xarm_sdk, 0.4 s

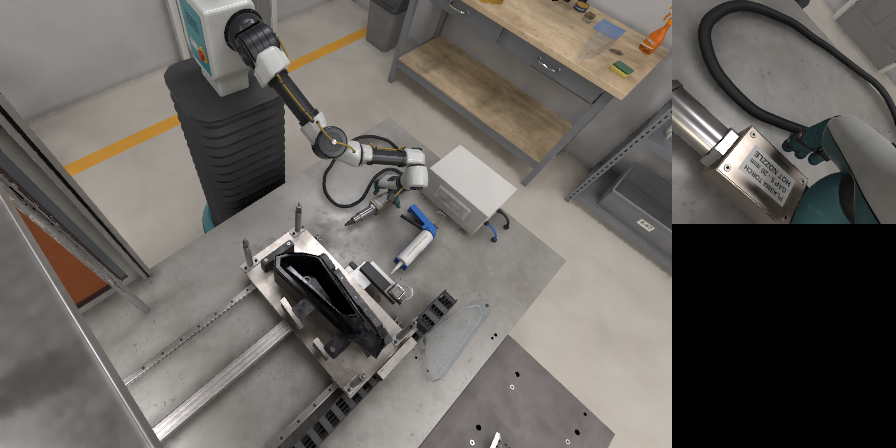R 299 -591 45, 11 -14 -98, -11 98 -16, 94, tips 7 -8 124, 21 101 126, 4 102 125, -13 103 122, -21 36 63. Base. Camera -435 -1031 1182, 38 34 -86, 80 -59 11
arm.set_servo_cartesian([298.8, -590.6, 45.2, -171.0, 5.0, -172.8])
arm.set_gripper_position(836)
arm.move_thumb(7.5, -7.9, 123.5)
arm.move_index(21.0, 100.7, 125.9)
arm.move_middle(3.8, 102.4, 125.3)
arm.move_ring(-12.8, 103.1, 121.6)
arm.move_little(-20.8, 36.3, 63.1)
base.move(0.0, 0.0, 0.0)

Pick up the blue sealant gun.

arm.set_servo_cartesian([307.6, -588.0, 114.2, -170.8, 3.5, -181.3])
arm.set_gripper_position(839)
arm.move_thumb(7.2, -8.0, 124.0)
arm.move_index(21.0, 102.1, 125.5)
arm.move_middle(3.3, 102.0, 125.5)
arm.move_ring(-12.7, 103.0, 121.6)
arm.move_little(-20.6, 36.8, 63.7)
base.move(-0.1, 0.1, 0.0)
